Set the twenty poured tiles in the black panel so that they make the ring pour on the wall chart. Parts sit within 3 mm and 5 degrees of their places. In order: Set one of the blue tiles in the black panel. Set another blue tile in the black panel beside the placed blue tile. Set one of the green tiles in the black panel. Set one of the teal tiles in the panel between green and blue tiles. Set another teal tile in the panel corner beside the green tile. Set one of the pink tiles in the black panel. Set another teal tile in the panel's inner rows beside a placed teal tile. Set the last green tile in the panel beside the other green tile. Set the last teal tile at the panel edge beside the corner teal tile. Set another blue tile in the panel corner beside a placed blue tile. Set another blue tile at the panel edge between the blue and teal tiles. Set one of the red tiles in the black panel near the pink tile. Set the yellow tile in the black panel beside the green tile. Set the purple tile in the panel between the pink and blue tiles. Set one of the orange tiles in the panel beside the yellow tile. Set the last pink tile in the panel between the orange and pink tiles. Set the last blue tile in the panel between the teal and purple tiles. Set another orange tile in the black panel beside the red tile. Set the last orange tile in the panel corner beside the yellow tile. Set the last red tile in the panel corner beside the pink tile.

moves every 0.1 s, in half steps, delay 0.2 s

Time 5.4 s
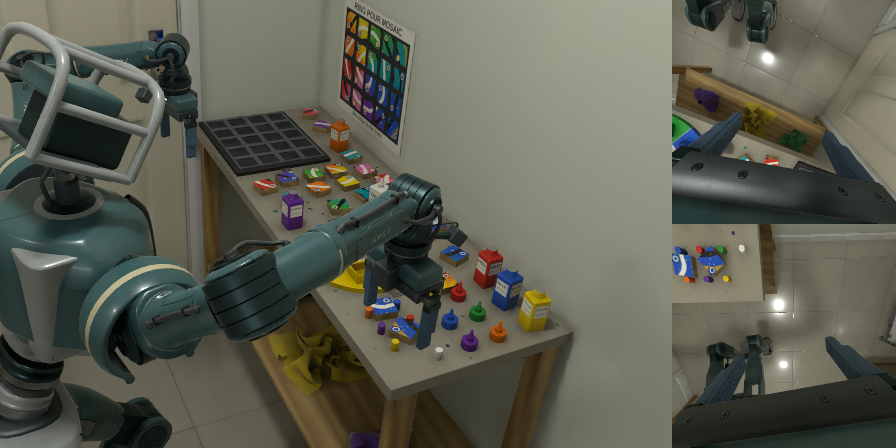C532 R532678463500600499562500422110e483624406 L421684614500600500438500579110e348646608

hold
R500494500 L500494500
R500482500e500482500 L500482500e500482500
R500464500e500464500 L500464500e500464500
R500452500e500454500 L500452500e500454500
R500446500e498454502 L500446500e502454500
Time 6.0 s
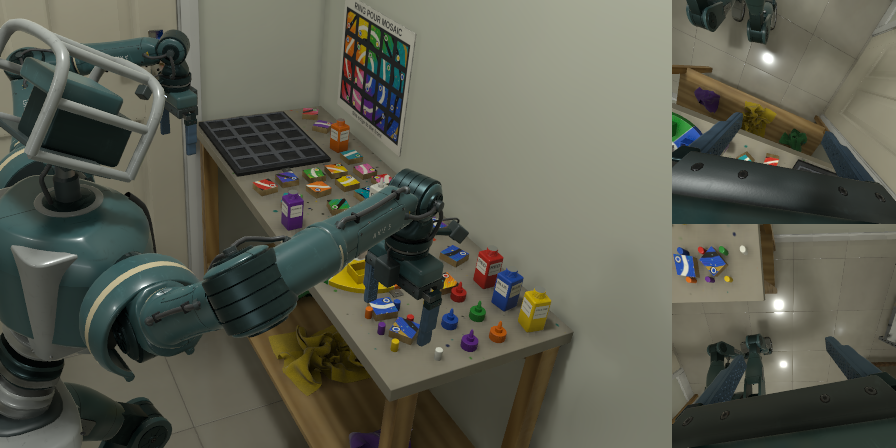C532 R532674463500600499562500422110e482620406 L421680614500600500438500579110e348642608

R500452500e498456502 L500452500e502456500
R500460500e500460500 L500460500e500460500
R500466500e502462500 L500464500e498462500
R500474500e504464497 L500474500e498464500
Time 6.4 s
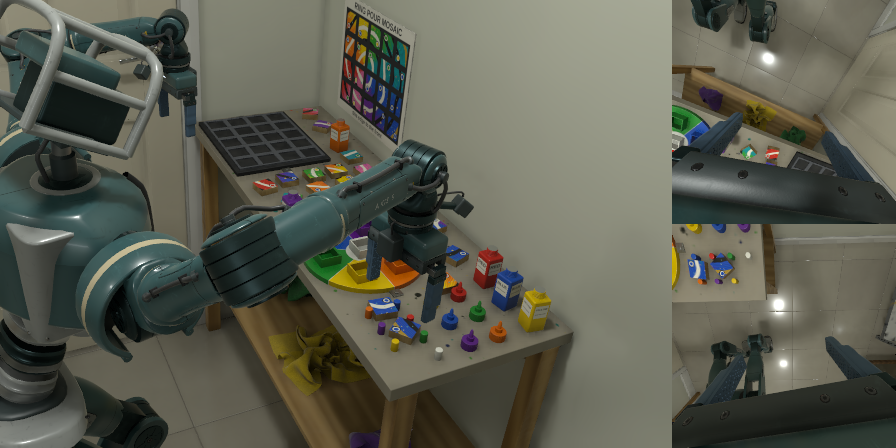C532 R532664463500600499562500422110e482611407 L421669614500600500438500579110e349633608

R500488500e502478498 L500490500
hold
hold
L500498500
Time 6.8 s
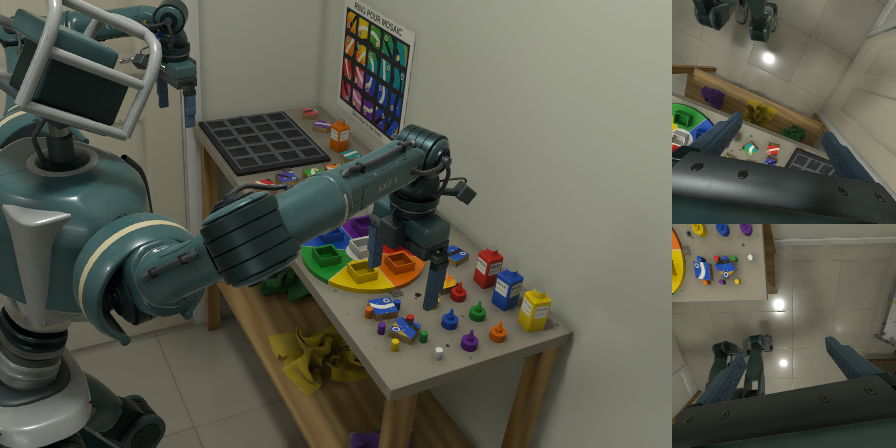C532 R532660463500600499562500422110e483606406 L421666614500600500438500579110e348628608

hold
B500500499
B502502494
B504505484
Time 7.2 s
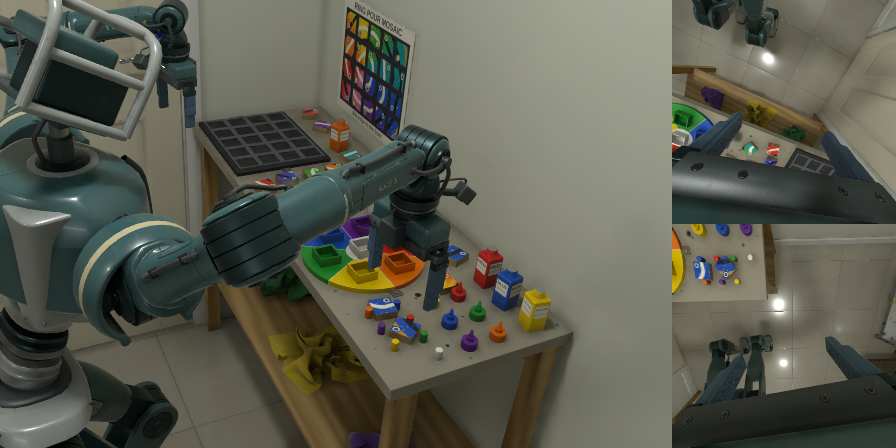C532 R532660463500600499562500422110e483606406 L421666614500600500438500579110e348628608

B507509472
B510513461
B513516451
B515518443
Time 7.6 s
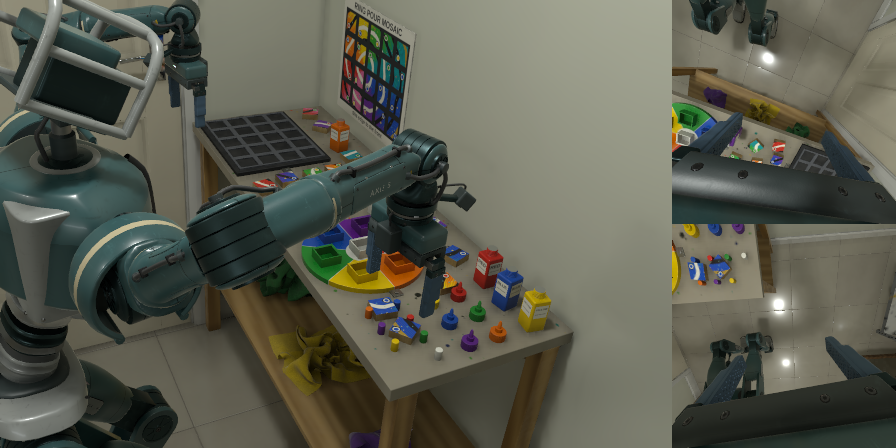C532 R530660457500600500556500417110e476606405 L431666616500600500444500583110e358628616

B517520436
B519522430
B520523425
B521524421
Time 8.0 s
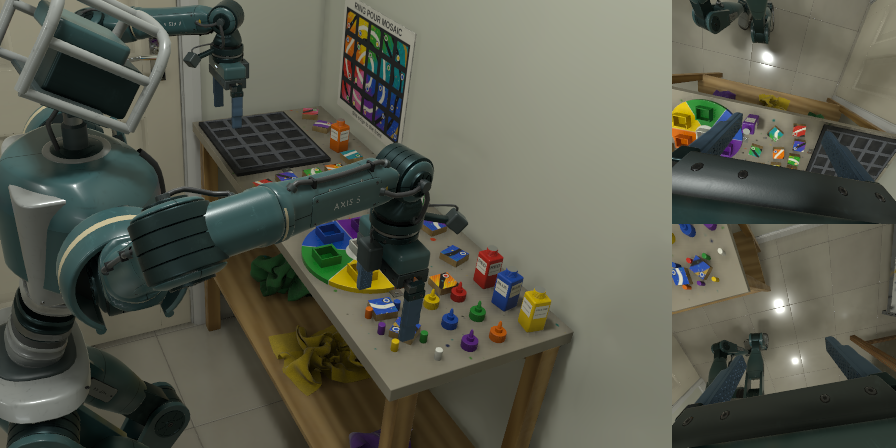C532 R523660444500600500540500408110e460606402 L455666619500600500461500592110e383628632

B521525420
B521525421
B521524422
B520523426
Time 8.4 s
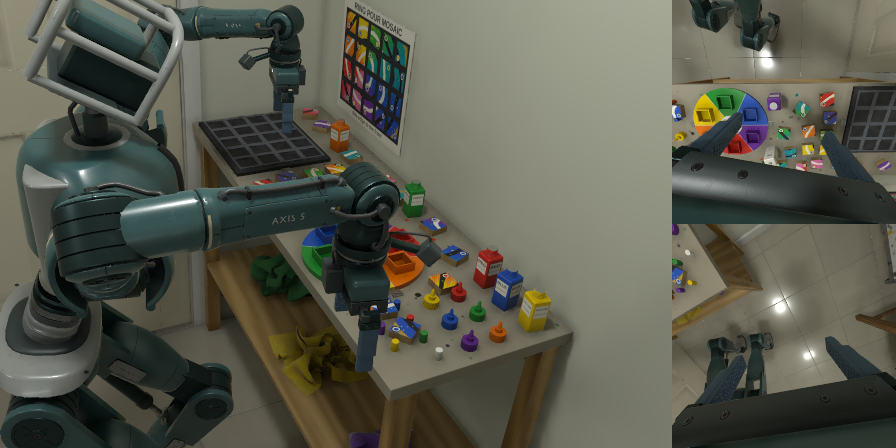C532 R510660430500600500517500401110e439606404 L486666616500600500484500599110e419628646

B518521431
B516519437
B515517444
B512515454
